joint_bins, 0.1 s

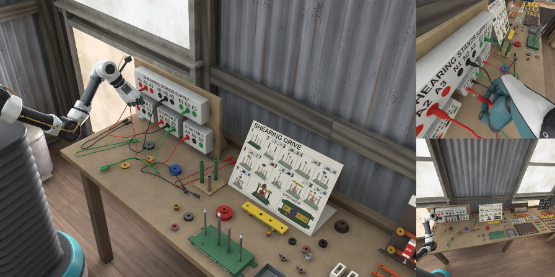R joints 39 13 93 -15 -110 97, 557 -390 224, 48 17 -86, -14 -96 -26, 2, tips 18 34 106, 19 57 108, 7 45 62, -10 43 56, -22 42 51. Torso joints 397. Base. Camera -724 -1572 1271, 68 43 -59, 53 -85 0

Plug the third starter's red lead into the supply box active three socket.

137 126 112 128 134 129 0 128 128 128 128 128 128 128 128 128 128 128 128 128 128 128 128 128 128 128
